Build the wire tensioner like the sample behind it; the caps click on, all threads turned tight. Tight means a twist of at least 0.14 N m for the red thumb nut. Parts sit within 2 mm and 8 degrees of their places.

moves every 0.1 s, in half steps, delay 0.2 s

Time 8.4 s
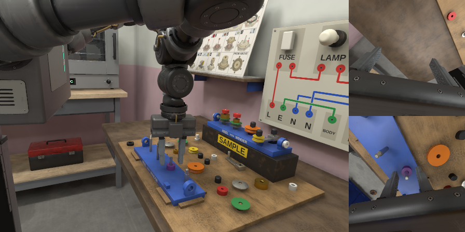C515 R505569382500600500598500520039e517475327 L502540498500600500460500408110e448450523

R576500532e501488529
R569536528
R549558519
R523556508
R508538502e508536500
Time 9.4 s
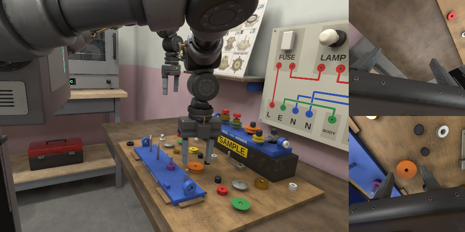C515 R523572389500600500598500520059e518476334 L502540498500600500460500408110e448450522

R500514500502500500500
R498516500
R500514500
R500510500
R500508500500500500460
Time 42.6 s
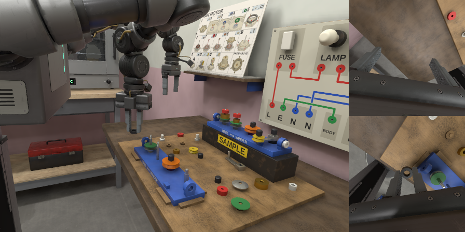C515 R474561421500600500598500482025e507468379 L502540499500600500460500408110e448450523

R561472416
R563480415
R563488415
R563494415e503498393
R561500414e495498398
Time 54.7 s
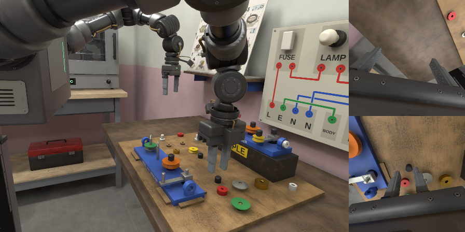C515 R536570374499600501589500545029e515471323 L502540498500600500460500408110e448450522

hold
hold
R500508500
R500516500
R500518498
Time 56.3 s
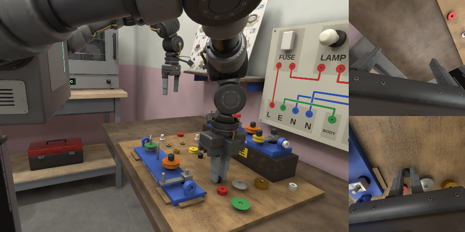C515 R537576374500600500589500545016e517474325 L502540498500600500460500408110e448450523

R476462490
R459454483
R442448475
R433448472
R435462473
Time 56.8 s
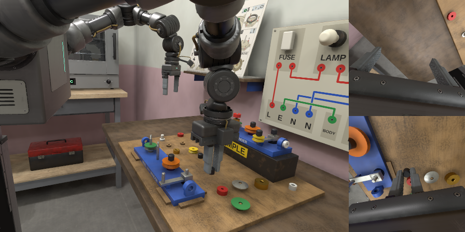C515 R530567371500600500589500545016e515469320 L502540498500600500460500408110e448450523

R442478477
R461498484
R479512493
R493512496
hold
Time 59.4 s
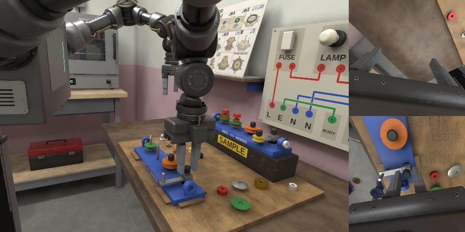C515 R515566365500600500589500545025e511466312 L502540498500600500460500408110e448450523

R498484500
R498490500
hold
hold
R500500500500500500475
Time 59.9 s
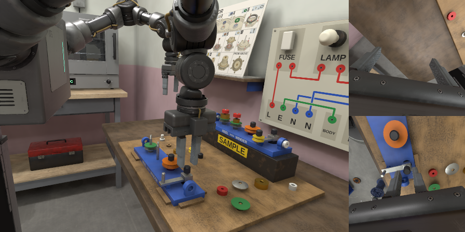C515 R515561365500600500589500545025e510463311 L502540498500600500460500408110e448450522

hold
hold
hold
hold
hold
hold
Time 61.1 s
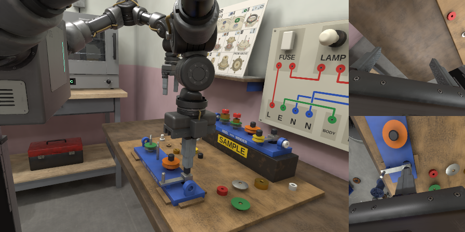C515 R515563365500600500589500545000e510464311 L502540498500600500460500408110e448450522

R500518500
R500520500
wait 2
R500524500
R500526500
hold
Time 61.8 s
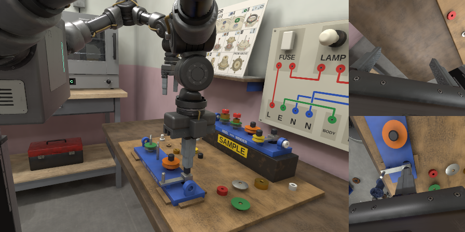C515 R515563365501600500589499545000e511464311 L502540498500600500460500408110e448450523

hold
R500508500
R500492500
R500490500
R498490501
R496482501
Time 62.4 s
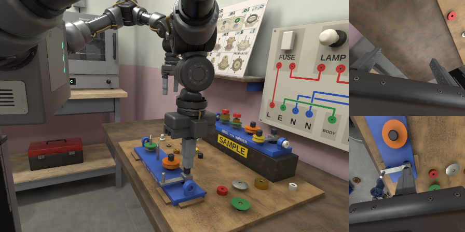C515 R515562365500600500589500545000e510464311 L502540498500600500460500408110e448450523

R498468500500500500529
R502448499500502500500
R506432500500504500500e476452490
R516418502502508500500e470446486
R530412504504514499500e470452488
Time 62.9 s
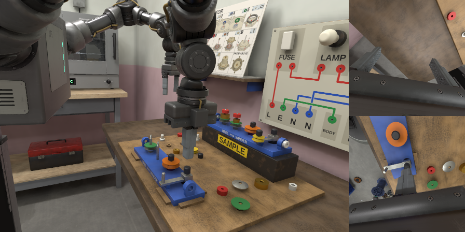C515 R515555365500600500590500544000e508460310 L502540498500600500460500408110e448450522

R552422505504516499500
R573442504504518501500
R589466506506520501500
R595488508506520500500
R597504508506520500500
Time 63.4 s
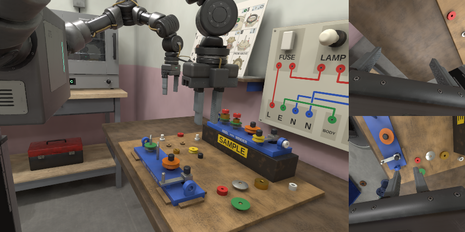C515 R526534366501600504594498533029e502449308 L502540498500600500460500408110e448450522

R595516508506520500500
R596530506506522500500
R591540507506522500500
R587548506504522499500
R583556505504522499500
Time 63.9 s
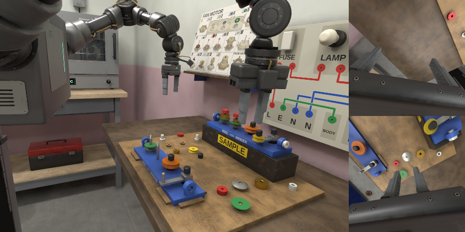C515 R552535368501600510599498514029e508454318 L502540498500600500460500408110e448450522

R579562508507520498500
R573570506506518500500
R565578504506518500500
R554582506504518499500
R538582504504514501500
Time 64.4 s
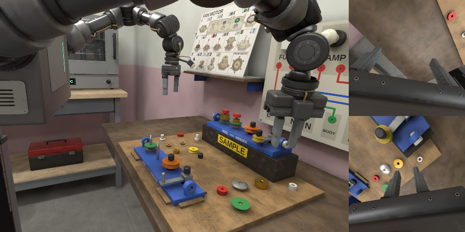C515 R574550370502599515600499494029e516469332 L502540498500600500460500408110e448450522

R524572502504510501500
R512554501502508499500
R504536499
R500518498500502500500
R500506500
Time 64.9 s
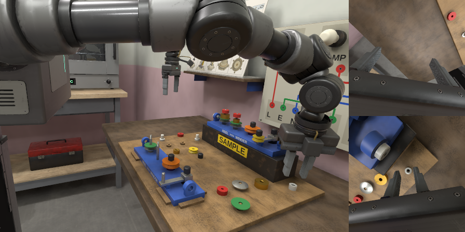C515 R583569371503598519598500482029e520486342 L502540499500600500460500408110e448450522

hold
hold
R498506500
R498512500
R500516500
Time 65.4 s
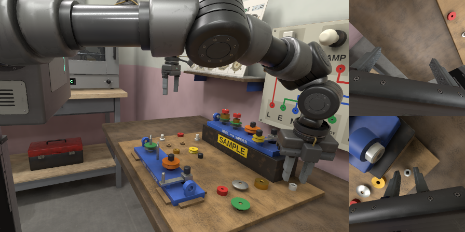C515 R584572370503598518598500481029e520488342 L502540499500600500460500408110e448450522

R502514500
R500510500
R500508502500500498471
hold
R499502498500500500500
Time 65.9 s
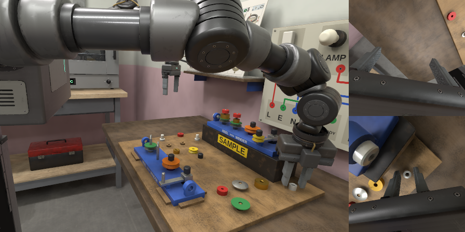C515 R584575370503598518598500481029e520490343 L502540498500600500460500408110e448450522

R499502498
R500502500
hold
R500500500
R500486500
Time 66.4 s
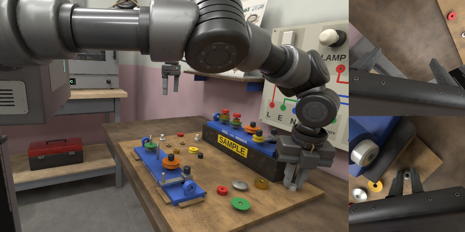C515 R583576370504598519598500481017e520491342 L502540498500600500460500408110e448450522

R500468500
R498444501500498500500
R491428502500496500500
R476416506500492500500
R458414512500488500500
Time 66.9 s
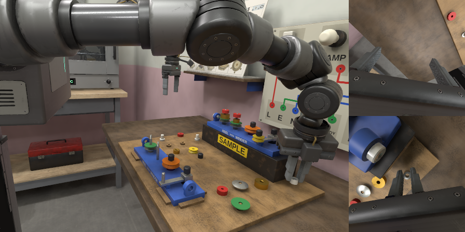C515 R583569371504598519598500482017e520486341 L502540498500600500460500408110e448450522

R438426515500486502500e484440448
R420442521500486502500
R409458524500486502500
R405472525500484502500
R402484529500482502500
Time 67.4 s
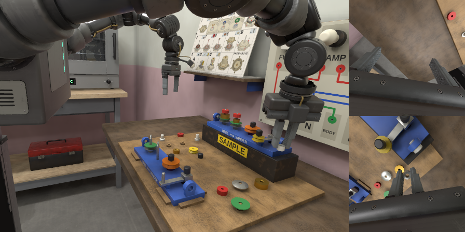C515 R570549374502598519600499492017e516469329 L502540498500600500460500408110e448450522

R400494528500482502500
R400500528501482502500
R398506528501482502500
R398510528500484502500
R400514528500484502500
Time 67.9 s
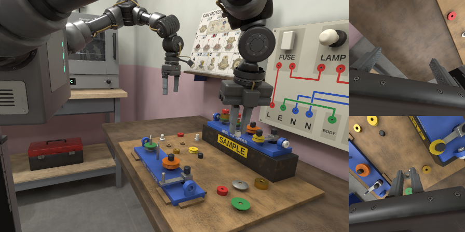C515 R544545381499598518600499508017e512465317 L502540498500600500460500408110e448450522

R399518530501484502500
R402522529501484502500e505504514
R402524527501484502500e505498522
R405526525500486500500e509504531
R415524524500490500500
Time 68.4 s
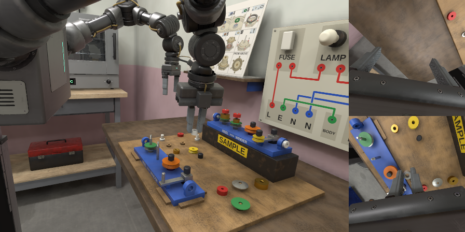C515 R517549389496598518597499523017e512465317 L502540498500600500460500408110e448450522

R429524521501492502500
R451522514501494502500
R469518507500496500500
R485508502500498500500
R496502501
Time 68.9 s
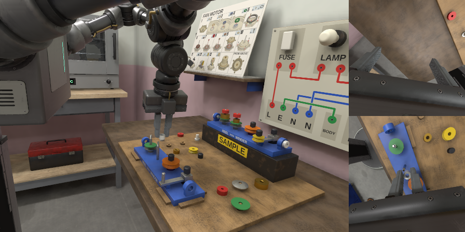C515 R497555394494598518595500532017e515468325 L502540499500600500460500408110e448450522

hold
hold
R500502502
R500504502
R500508502
R500512500
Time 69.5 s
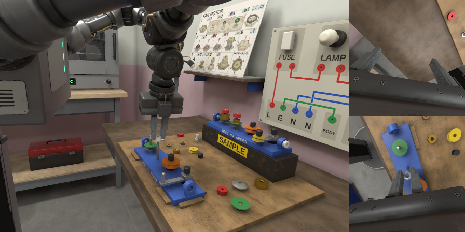C515 R495557395494598518594500533017e515469327 L502540498500600500460500408110e448450522

R500518500
R500524500
R500532500
R500536500
R500536500
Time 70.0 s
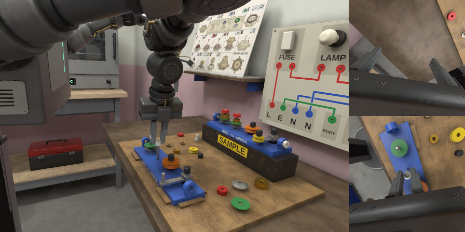C515 R495561395494598518594500533017e516472328 L502540498500600500460500408110e448450522

R500532500
R500526500
R498522500
R500514500
R500508500e501500502
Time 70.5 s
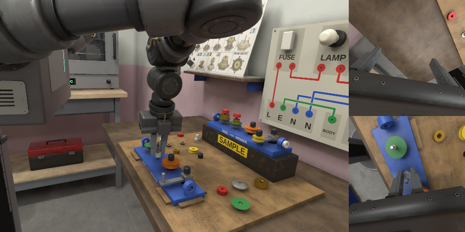C515 R495570395494598518594500533017e518479329 L502540498500600500460500408110e448450522

hold
hold
hold
hold
R500502502500500502510
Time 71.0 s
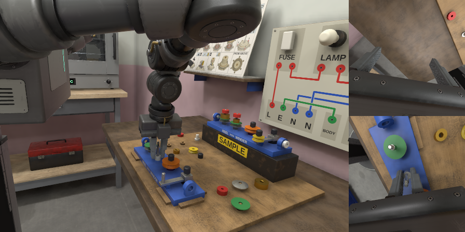C515 R495572395494598518594499533017e518480329 L502540498500600500460500408110e448450523

R500500502
hold
R498494500
R498482500
R500464498500500498524
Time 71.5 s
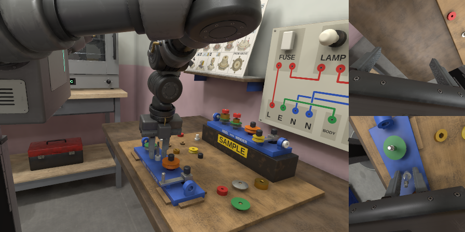C515 R495572395493598518594501533027e518480330 L502540498500600500460500408110e448450523

R505442497498500500500
R512424495496502499500
R531420485494504499500
R552426474494504499500
R573452463492504498500e480462464
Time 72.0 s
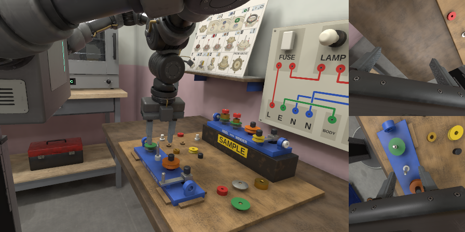C515 R497558394495598516595500532051e516471328 L502540498500600500460500408110e448450523

R590482455492506498500e486484474
R594510454490506498500e497504481
R592526455490506498500e502514490
R589540457490506498500
R588548456490506498500
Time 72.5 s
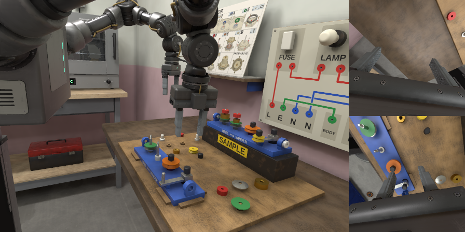C515 R519551384497600509596501527051e512463319 L502540498500600500460500408110e448450523

R585554458493506496500
R580556461493504496500
R571556464493504496500
R556550473495504497500
R540540481497502497500
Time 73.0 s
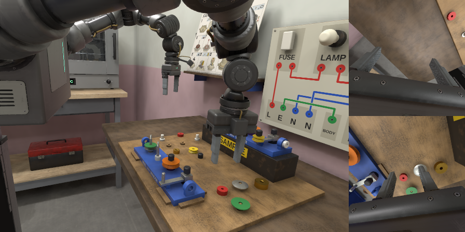C515 R542564372498600502598501522051e515471320 L502540498500600500460500408110e448450522

R523528489
R510516494499500498500
hold
hold
hold
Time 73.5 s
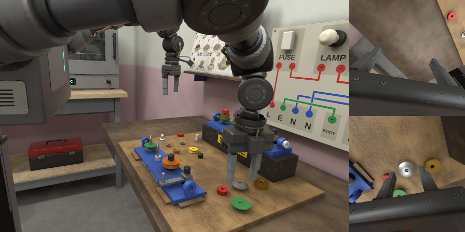C515 R550572368499600500598501521051e517477323 L502540498500600500460500408110e448450522

hold
R500504500
R500510500
R500514500
R500516500
R500514500
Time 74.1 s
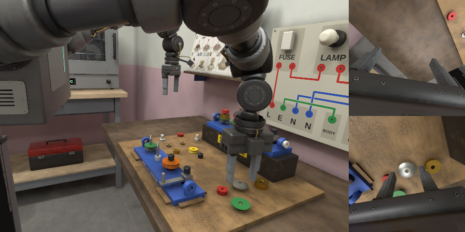C515 R549573368500600500598500521051e517478323 L502540498500600500460500408110e448450522

R498510500500500500460
R498506500500500500460
R500502500500500500460
R500502500500500500490
R500502500500500500490
